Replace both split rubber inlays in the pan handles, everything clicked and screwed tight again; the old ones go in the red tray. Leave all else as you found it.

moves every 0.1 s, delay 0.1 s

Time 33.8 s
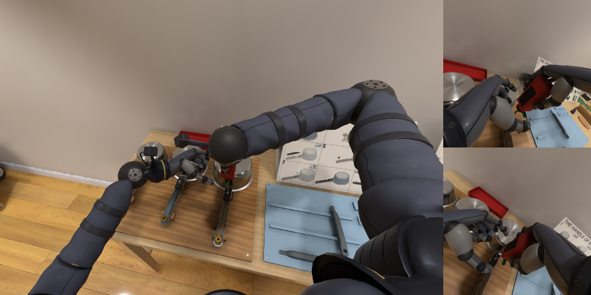C546 R506612336499600501520499598036t514527624i522577625m504578625r487575622l473587610e578556333 L494616336591537483481500402052t515499624i515408625m506456574r490460566l478461560e415620251 E477546

R501505500
hold
Rt505534487i499480496m500489498
hold
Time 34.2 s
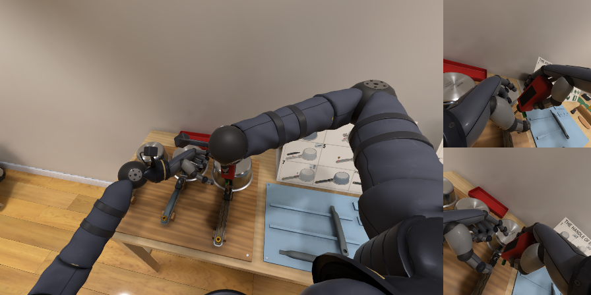C546 R506612336499600501520500598036t514527624i522577625m504578625r487575622l473587610e578556333 L494616336591537483481500402052t515499624i515408625m506456574r490460566l478461560e415620251 E477546

R501505500
hold
R501504500
hold
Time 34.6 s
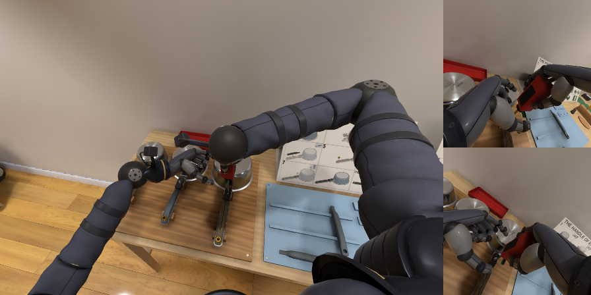C546 R506611336499600501520500598036t516527624i521578625m504578625r487574621l473587610e578556333 L494616336591537483481500402052t515499624i515408625m506456574r490460566l478461560e415620251 E477546

hold
R500505499
hold
hold
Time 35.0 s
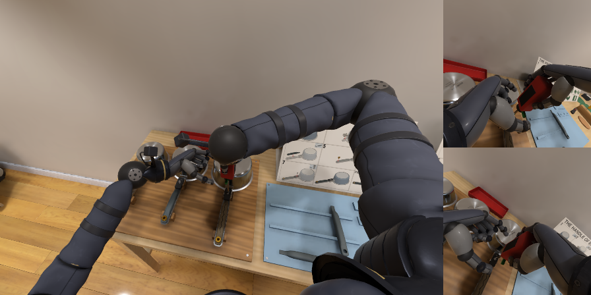C546 R505611336499600501520500598036t516527624i521578625m504578625r487574621l473587610e578556333 L494616336591537483481500402052t515499624i515408625m506456574r490460566l478461560e414620251 E477546

Rt501534486r501495499
hold
hold
hold
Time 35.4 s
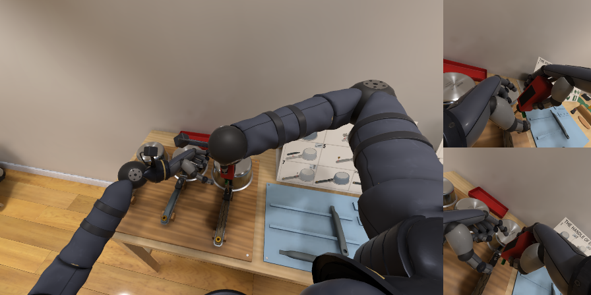C546 R505611336499600501520499598036t516527624i521578625m504578625r488574621l473587610e578556333 L494616336591537483481500402052t515499624i515408625m506456574r490460566l478461560e414620251 E477546

hold
R500494500 L488501503500498500500
R495485501499499500500e496485501 L474500506500497500500
R477485506500497500500e479478505 L460500507500496500500
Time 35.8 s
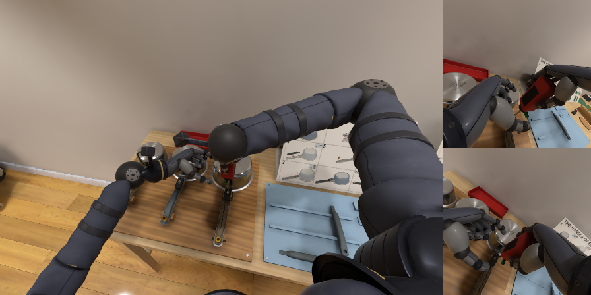C546 R505610335499600500520500598036t516527624i521578625m504578625r488574621l473587610e577556333 L491616337591538484483500401052t515499624i515408625m506456574r490460566l478461560e414620250 E477546

R459493508500495499500e465486510 L452499507500495500500
R449498510500494499500e457496510 L447500508500494500500
R447499512500494500500e455500507 L447499510501494500500
R449500512500494500500e456500504 L449501509500495500500
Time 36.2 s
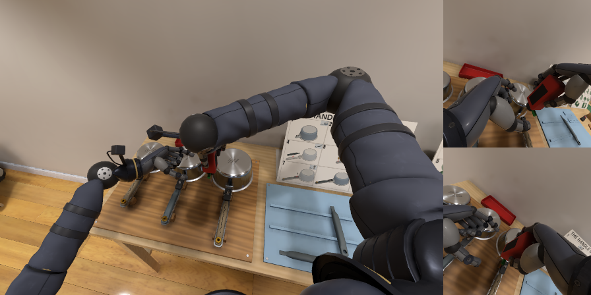C546 R488608339500600500513500599036t516527624i521578625m504578625r488574622l473587610e565551336 L471616341592538492491500400052t515499624i515408625m506456574r490460566l478461560e407618246 E477546

R449499512500493501500e457500501 L449499509500495500500
R448498512500493501500e458499499 L448499509500494500500
R447498512500494501500e457502497 L448499509500494500500
R447499512501494501500e458501495 L448499509500494500500
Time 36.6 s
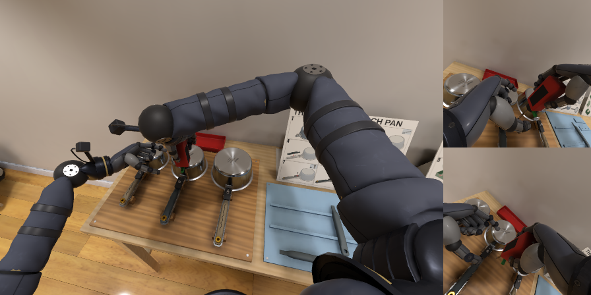C546 R466607344500600498503502600036t516527624i521578625m504578625r488574622l473587610e546550337 L449615345593538499499500400052t515499624i515408625m506456574r490460566l478461560e400615243 E477546

R448500512501493501500e459508493 L448500509500494500500
R449499512500493500500e458507490 L449500509500494500500
R449499512500494500500 L449500509500495500500e491488505
R450498512501494501500 L450500509500495500500
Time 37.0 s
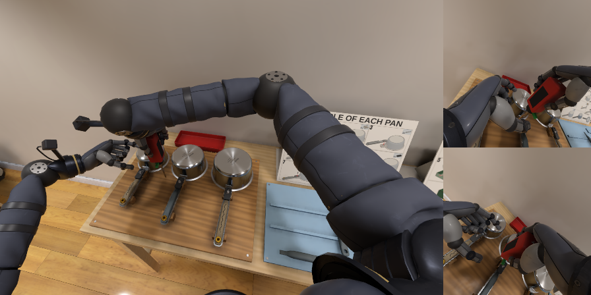C546 R444607350501600498494502600036t516527624i521578625m504578625r488574622l473587610e528552334 L426615349592538507508500400052t515499624i515408625m506456574r490460566l478461560e395610244 E477546

R453498510501494501500 L454498508500495500500
R464500508500495501500 L465500505500496500500
R476499506501497501500 L476498504500497500500
R489499504 L489500502
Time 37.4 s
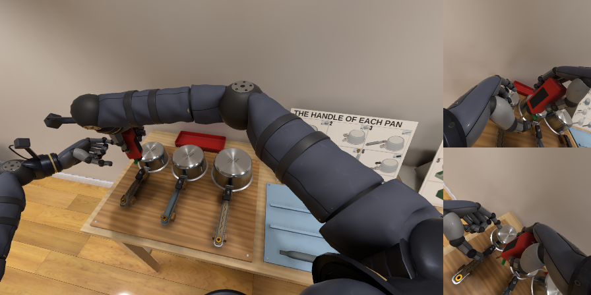C546 R426608354501600498486502599036t516527624i521578625m504578625r488574622l473587610e512554327 L409616352592537513514500401052t515499624i515408625m506456574r490460566l478461560e393606247 E477546

hold
R501498500
hold
hold
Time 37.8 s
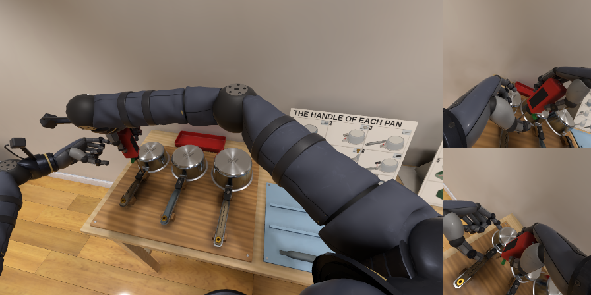C546 R424608354500600499486501599036t516527624i521578625m504578625r488574622l473587610e509554326 L407615353592537514515500401052t515499624i515408625m506456574r490460566l478461560e392605248 E477546

hold
R495500505500499501500
R490502509
R488505508500499501500
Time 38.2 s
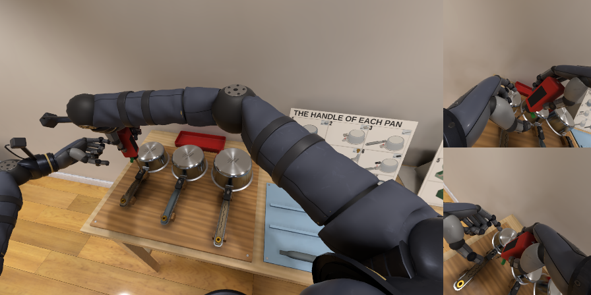C546 R423608356499600499485501599036t516527624i521578625m504578625r488574622l473587610e508555325 L407615353592537514515500401052t515499624i515408625m506456574r490460566l478461560e392605248 E477546

R490506505
R495504503
R499500501
hold
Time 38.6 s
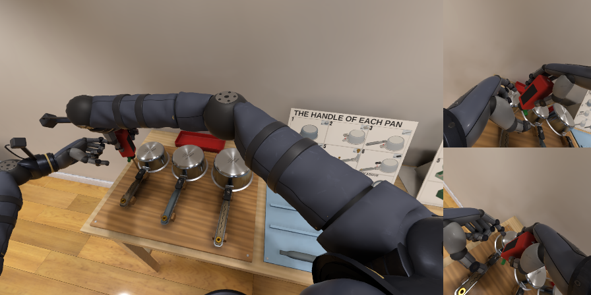C546 R419611358499600499484501599036t516527624i521578625m504578625r488574622l473587610e505557323 L407616353592537514515500401052t515499624i515408625m506456574r490460566l478461560e393605248 E477546

hold
hold
hold
R501500500
R501503499
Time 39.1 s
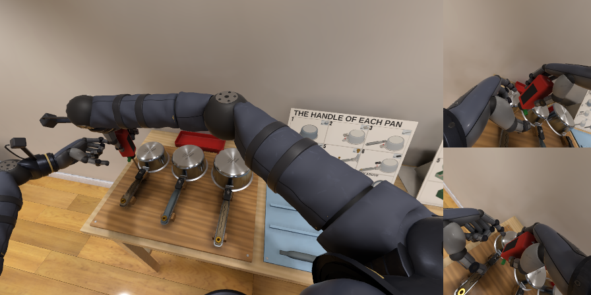C546 R419611358499600499484501599036t516527624i521578625m504578625r488574622l473587610e505557323 L407616353592537514515500401052t515499624i515408625m506456574r490460566l478461560e393605248 E477546

R501506499
R500507499
R500509499500499500500t501533486m500489497r500495499
R500510499
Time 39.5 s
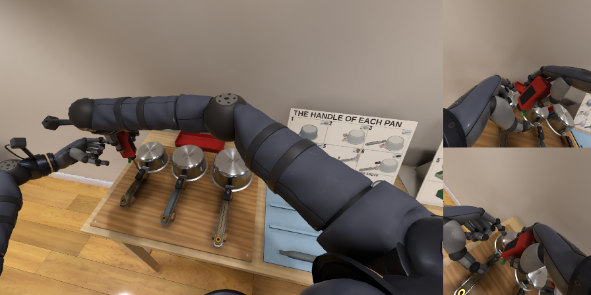C546 R419612358498600499484500599036t515527624i521578625m504578625r488574621l473587610e504558323 L407615353592537514515500401052t515499624i515408625m506456574r490460566l478461560e392605249 E477546

R501509500
R500507501
hold
R500506500
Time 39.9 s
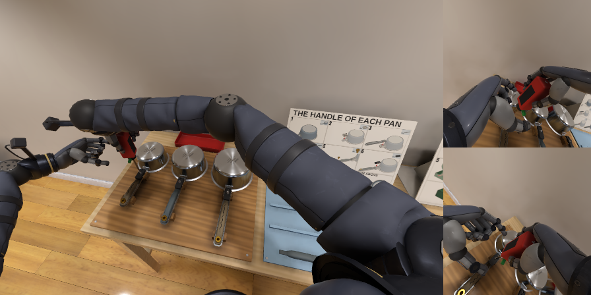C546 R419613358498600500484500599036t516527624i521578625m504577625r487574621l473587610e504558323 L407615353592537514515500401052t515499624i515408625m506456574r490460566l478461560e392605249 E477546

hold
Rt497533487i500478495
Rt494533487i501477495m501491498r501499500
Rt491533487r500503501
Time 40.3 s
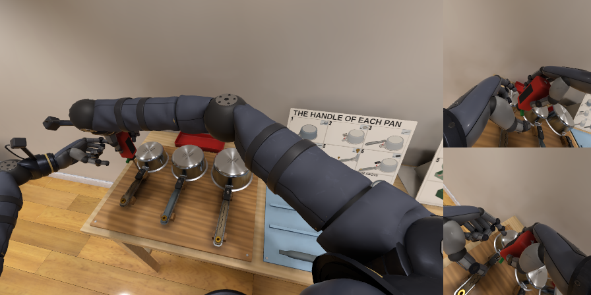C546 R419613358498600499485500599035t523528623i519579625m503576624r487570621l473587610e504558323 L407615353592537514515500401052t515499624i515408625m506456574r490460566l478461560e392605249 E477546

hold
Rt498533487i500479496r501494499
hold
Rt505533487m500488497r501493498
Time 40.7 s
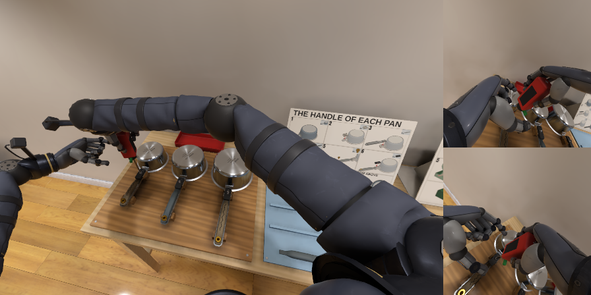C546 R419612358498600500484500599036t511527623i522577625m505579625r487576622l473587610e504558323 L407615353592537514515500401052t515499624i515408625m506456574r490460566l478461560e392605249 E477546

hold
hold
hold
hold
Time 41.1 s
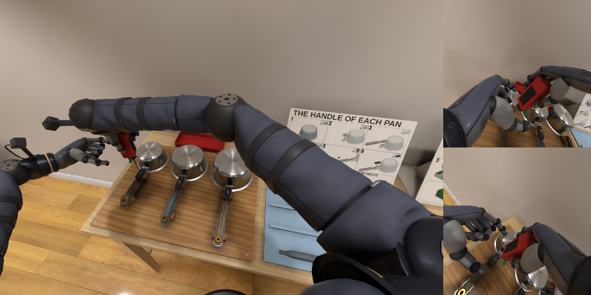C546 R419612358498600499484500599036t512527624i522577625m505578625r487576621l473587610e504558323 L407615353592537514515500401052t515499624i515408625m506456574r490460566l478461560e392605249 E477546

R501506500t505533487
hold
hold
Rt505534487m500489498
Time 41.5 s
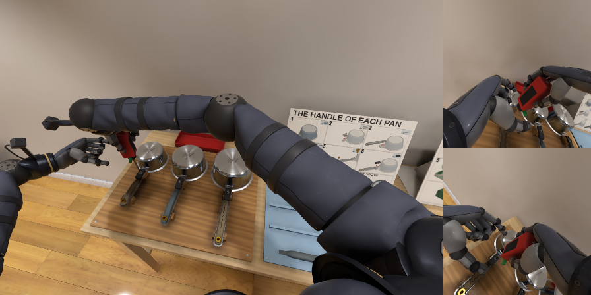C546 R419612358498600499484500599036t513527624i522577625m505578624r487575621l473587610e505558323 L407615353592537514515500401052t515499624i515408625m506456574r490460566l478461560e392605249 E477546

hold
hold
hold
R500506501
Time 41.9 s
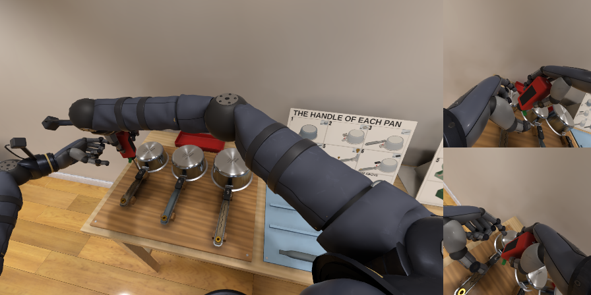C546 R419612358498600499484500599036t514527624i522577625m505578625r488575621l473587610e505558323 L407615353592537514515500401052t515499624i515408625m506456574r490460566l478461560e392605249 E477546

hold
hold
Rt505534486r500495500
hold
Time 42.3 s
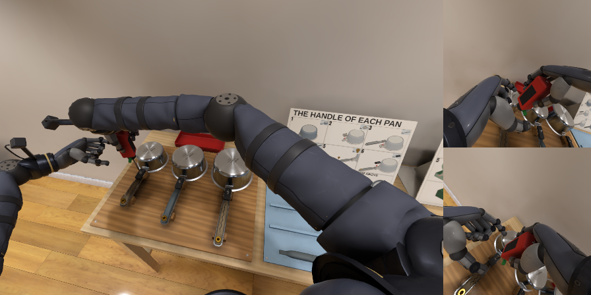C546 R419612358498600499484500599036t514527624i522577625m505578625r488575621l473587610e505558323 L407615353592537514515500401052t515499624i515408625m506456574r490460566l478461560e392605249 E477546

hold
hold
Ri498479495r501495499
hold
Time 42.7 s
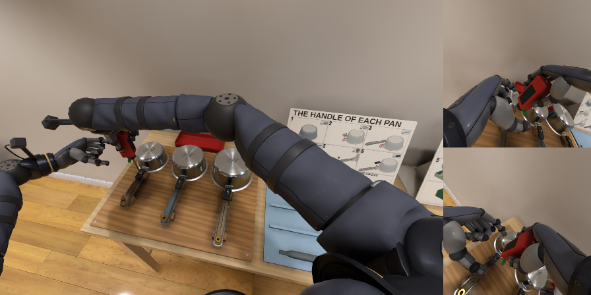C546 R419612358498600499484500599036t516527624i522578625m505578625r487574622l473587610e504558323 L407615353592537514515500401052t515499624i515408625m506456574r490460566l478461560e392605249 E477546

hold
R501507500
hold
hold
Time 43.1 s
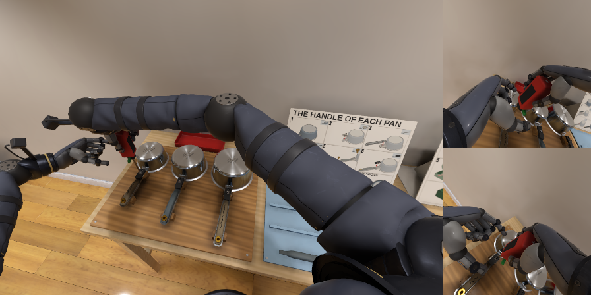C546 R419612358498600500484500599036t517527624i520578625m504578625r487574621l473587610e505558323 L407615353592537514515500401052t515499624i515408625m506456574r490460566l478461560e392605249 E477546

R500507500t501533487
hold
hold
hold
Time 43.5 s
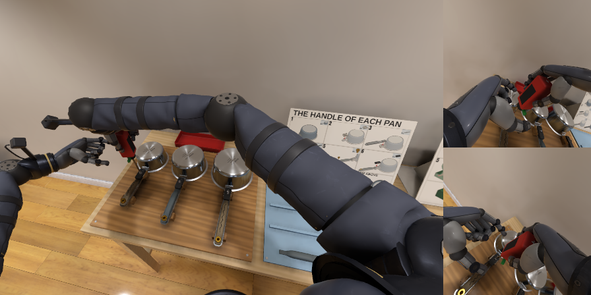C546 R419612358498600500484500599036t517527624i520578625m504578625r487573621l473587610e505558323 L407615353592537514515500401052t515499624i515408625m506456574r490460566l478461560e392605249 E477546

hold
hold
hold
R502496499
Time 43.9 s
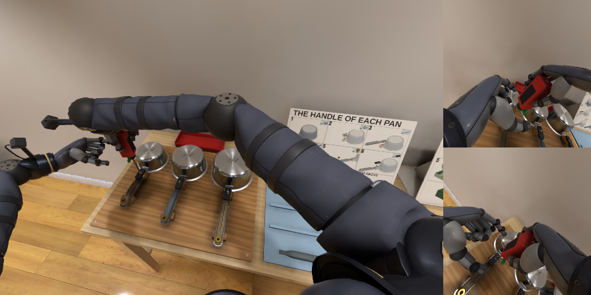C546 R419612358498600500484500599036t517527624i520578625m504578625r487573621l473587610e505558323 L407615353592537514515500401052t515499624i515408625m506456574r490460566l478461560e392605249 E477546

R504487498t500533487i500479495
R510487494
R515493490500501500500
R513498492
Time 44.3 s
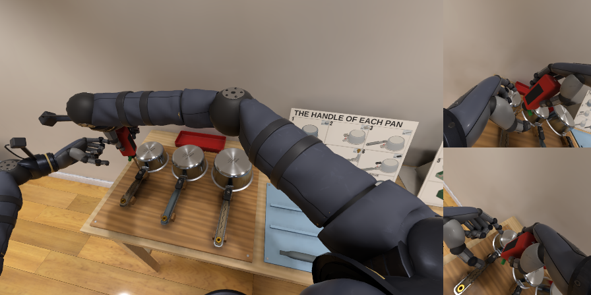C546 R422608356499600499484501599036t516527624i521578625m504578625r487574622l473587610e508556324 L407616353592537513515500401052t515499624i515408625m506456574r490460566l478461560e393605248 E477546

hold
hold
hold
hold
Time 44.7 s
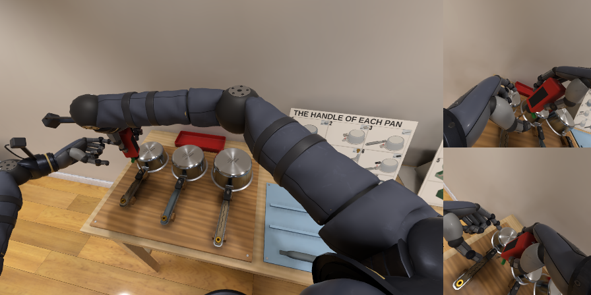C546 R424608355499600499485501599036t515527624i521578625m504578625r487574622l473587610e510556326 L407615353592537514515500401052t515499624i515408625m506456574r490460566l478461560e393605248 E477546

hold
hold
hold
L510504502
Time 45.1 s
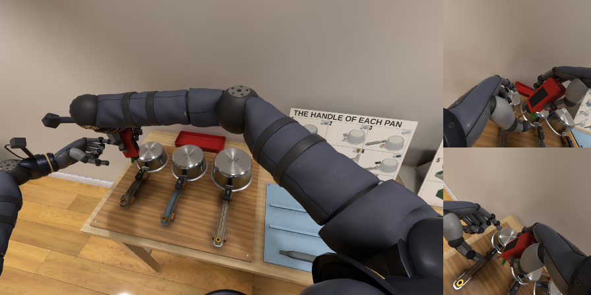C546 R424608355499600499485501599036t515527624i521578625m504578625r487574622l473587610e510556326 L407615353592537514515500401052t515499624i515408625m506456574r490460566l478461560e392605248 E477546

L521509505
L530513506
L532514506
L528513506500501500500
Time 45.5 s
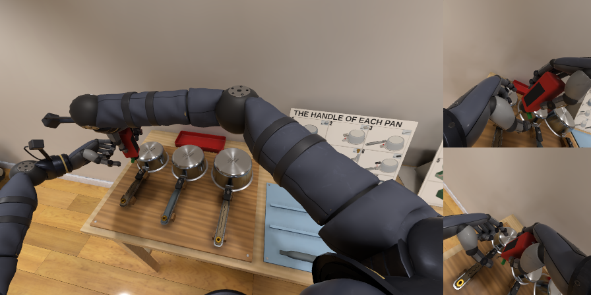C546 R424608355499600499485501599036t515527624i521578625m504578625r487574622l473587610e510556326 L416620355592537513515500401052t515499624i515408625m506456574r490460566l478461560e395608248 E477546

L521508507
L511505509
L503502511
L499499511
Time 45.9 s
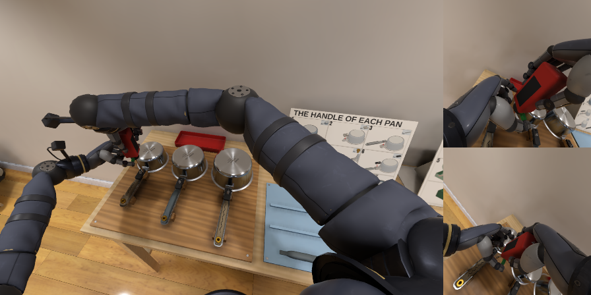C546 R424608355499600499485501599036t515527624i521578625m504578625r487574622l473587610e510556326 L423623359592537513514500401052t515499624i515408625m506456574r490460566l478461560e400610251 E477546

L499499509
L500499499t500496501i500499500
L500499487
L493496483
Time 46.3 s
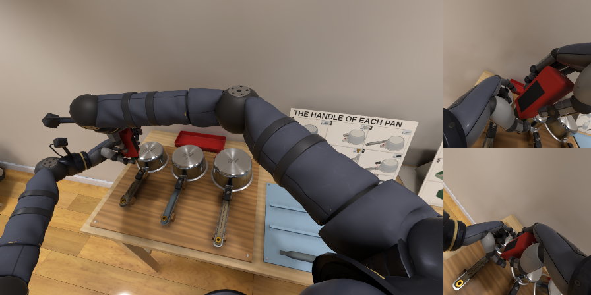C546 R424608355499600499485501599036t515527624i521577625m504578625r487574622l473587610e510556326 L423623360592537513514500401052t515499624i515408625m506456574r490460566l478461560e401608254 E477546

L483492486
L473488490e485491494
L467486493e485486498
L471487495
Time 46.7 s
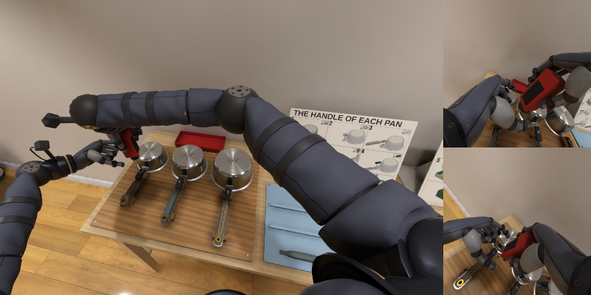C546 R424608355499600499485501599036t515527624i521577625m504578625r487574622l473587610e510556326 L415619355592537513514500401052t515498625i515408625m506456574r490460566l478461560e396608249 E477546

L480491496
L490495497
L497498499
hold
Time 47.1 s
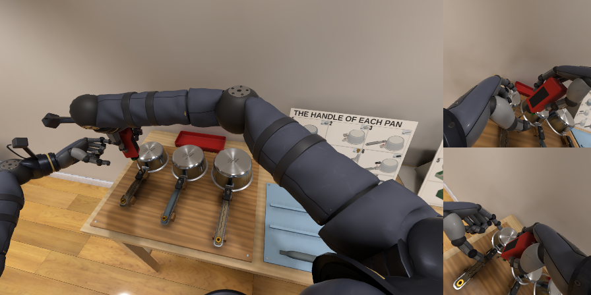C546 R424608355499600499485501599036t515527624i521577625m504578625r487574622l473587610e510556326 L407616353592537513514500401052t515498625i515408625m506456574r490460566l478461560e393604249 E477546

hold
R513496499500502500500 L500500498503502503500
R528493498500504500500 L499501496506505506500
R543491499500506500500e536492517 L499502495509507508500
R552490498500508500500e542490517 L500502495511509509500
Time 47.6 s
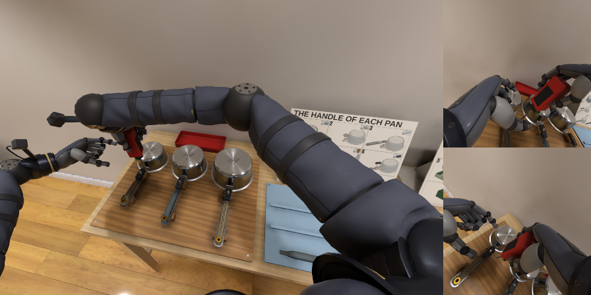C546 R430607354499600499487501599036t515527624i521577625m504578625r487574622l473587610e516555329 L407617353591541511510504401052t515498625i515408625m506456574r490460566l478461560e393604250 E477546

R556489498500509500500e545490515 L498503494512510510500
R556489498499509500500 L497503493512510511500
R556490498499509499500 L497503493512510511500
R556490498500509499500 L498502493512510511500
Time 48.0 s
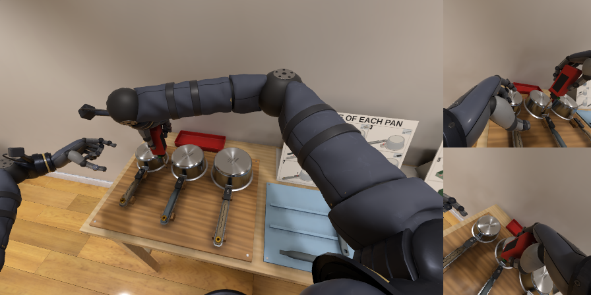C546 R452603354498600499500501600036t515527624i521577625m504578625r487574622l473587610e534551335 L405618350585552507495521402052t515498625i515408625m506456574r490460566l478461560e393602252 E477546

R557492497500509499500e547496504 L499503493512510510500
R557493497499509499500e547496501 L498504493512510510500
R557494497499509499500e548496498 L498503493512510511500
R556495497499510499500e547496495 L498504492511510511500
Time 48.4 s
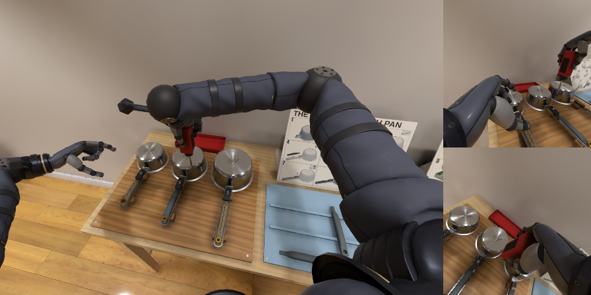C546 R475601353498600500513501599036t515527624i521577625m504578625r487574622l473587610e554551337 L404621347577564505476536410052t515498625i515408625m506456574r490460566l478461560e393601254 E477546

R556494498500510500500 L498502493512510511500
R557495498500509499500 L498504492512510510500
R557494498500509499500 L499503492512510510500
R556494497499509500500 L499504492511510510500
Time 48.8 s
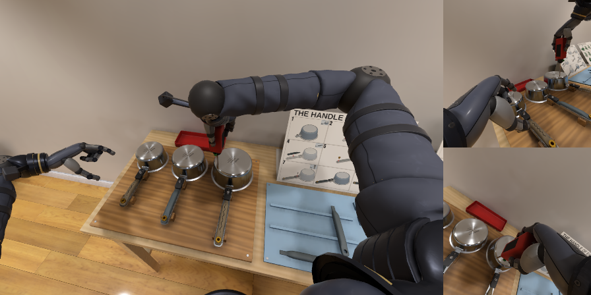C546 R499598352498600500526501596036t515527624i521577625m504578625r487574622l473587610e575550334 L403622344567574507457546422052t515498625i515408625m506456574r490460566l478461560e393599254 E477546

R556495497499509500500e549499477 L498504492511511511500
R556495497500509499500e547498474 L497504492512510511500e497498498
R556495498500509499500e545501471 L498503492512510510500e497497497
R556494498500509499500e544501467 L498503492512510510500
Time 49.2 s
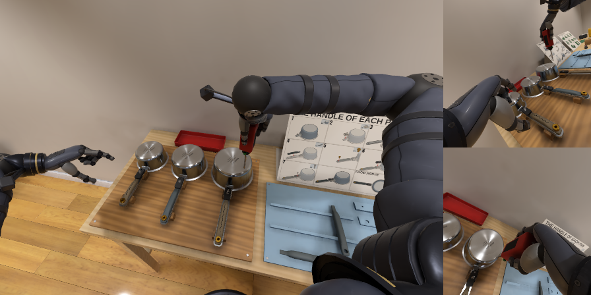C546 R523596351498600500539501592036t515527624i521577625m504578625r487574622l473587610e595550324 L402624341555582511439550438052t515498625i515408625m506456574r490460566l478461560e391599254 E477546

R556495497500509499500 L498505492512510511500
R555495497500510500500 L498505492512510511500
R555495498500509500500 L498504492511510510500
R555495498500509499500 L498504492511510510500
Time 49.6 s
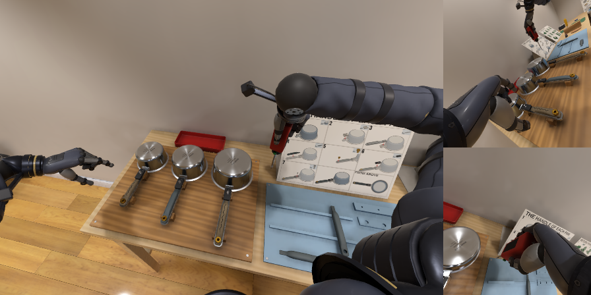C546 R547595350498600500551501586036t515527624i521577625m504578625r487574622l473587610e614552308 L400627338544588519423548457052t515498625i515408625m506456574r490460566l478461560e390599251 E477546

R556494497500509499500 L498504492512510510500
R556494497500509500500 L498505491512510510500
R556495497500509500500 L498505491512510510500
R555495498500509499500 L497505491512510511500
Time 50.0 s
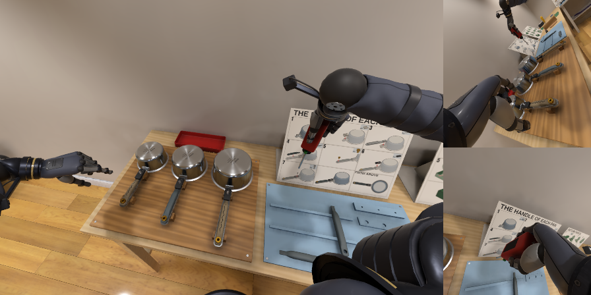C546 R571593349498600500562501578036t515527624i521577625m504578625r487574622l473587610e626555289 L399629335534590529412541478052t515498625i515408625m506456574r490460566l478461560e389600248 E477546

R555494498500509499500e511508462 L497505492512510511500
R555495498500509499500e509509465 L498505492511510510500
R555495497500510500500e507508467 L498505492511510510500
R555494497500510500500e505506471 L497505492512510510500
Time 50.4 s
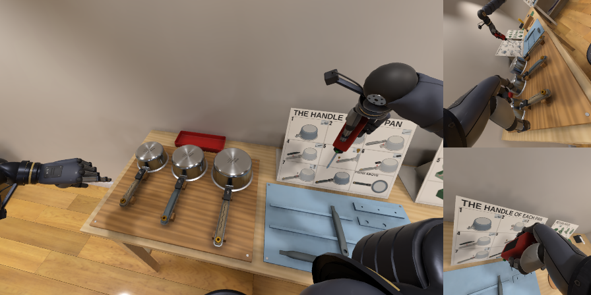C546 R595591348498600500572501570036t515527624i521577625m504578625r487574622l473587610e632558272 L398631333525588540404528497052t515498625i515408625m506456574r490460566l478461560e388602244 E477546

R555494497500509499500e503505476 L497505492512510510500
R555495498501509499500 L497505492511509509500
R555495498501509499500 L498504494508507507500
R555494498500509499500 L498502496505505505500
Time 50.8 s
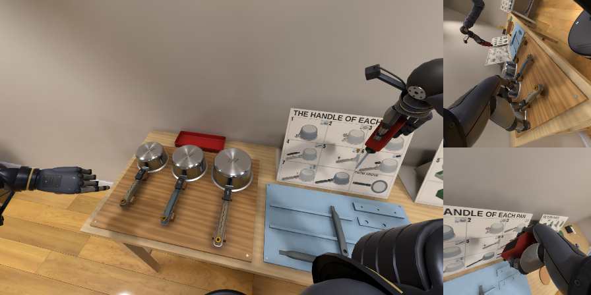C546 R619590347498600500581501559036t515527624i521577625m504578625r487574622l473587610e633561261 L397633330519583552402512515052t515498625i515408625m506456574r490460566l478461560e386604239 E477546

R556494497500509499500
R555495497500509500500e500503495 L500501499501501501500
R555495497500509500500
R554495497501509499500
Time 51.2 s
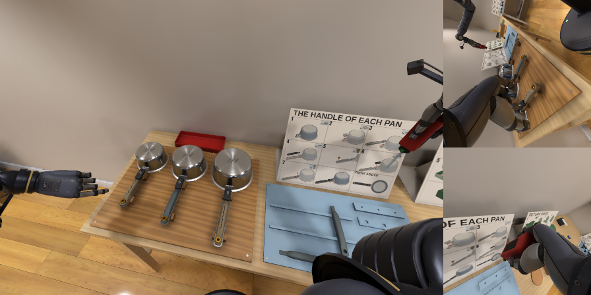C546 R643588346498600500588502548036t515527624i521577625m504578625r487574622l473587610e634561256 L396633329517582555402507520052t515498625i515408625m506456574r490460566l478461560e386604237 E477546

R554496492501510499500
R552498486500510499500
R549500478500510499500e500501493
R546502471500509499500e500503488
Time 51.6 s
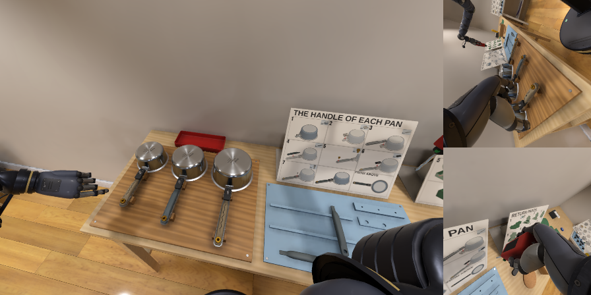C546 R666587343498600501594502535036t515527624i521577625m504578625r487574622l473587610e634560256 L396633329517582555402507520052t515498625i515408625m506456574r490460566l478461560e386604237 E477546

R542505464500509499500e499505481
R537506460501509499500e499505479
R535506458501509499500e498504477
R535507457500509499500e498503480
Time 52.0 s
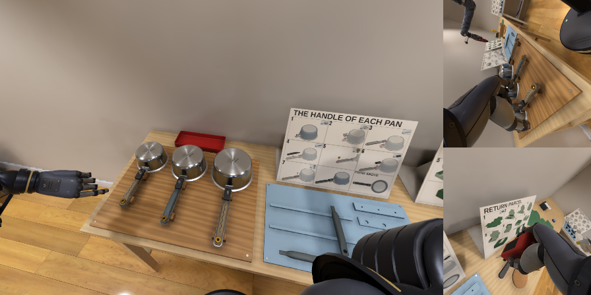C546 R684590329499600501598501522036t515527624i521577625m504578625r487574622l473587610e633562249 L396633329517582555402507520052t515498625i515408625m506456574r490460566l478461560e385604237 E477546

R535507458500509500500e497503482
R535507458500508500500e498502486
R535507458500508500500e498503489
R535507457500509499500e499500491
